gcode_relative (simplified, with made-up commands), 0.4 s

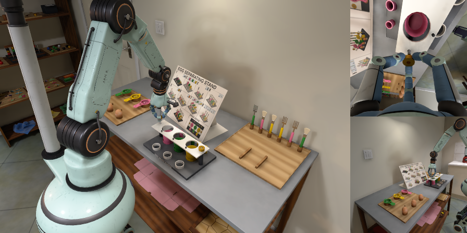R 406 130 960, 3 12 -99, -96 29 1, 21, tips 0 -17 146, 16 9 146, -17 10 146. Base. Camera -199 -613 1596, 58 60 -55, 71 -70 -2

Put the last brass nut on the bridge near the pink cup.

G91 G1 X0.1 Y-1.1 Z-16.0 A1.0 B0.1 C0.0 S6.0
M100 (index) 0.1 1.4 1.3
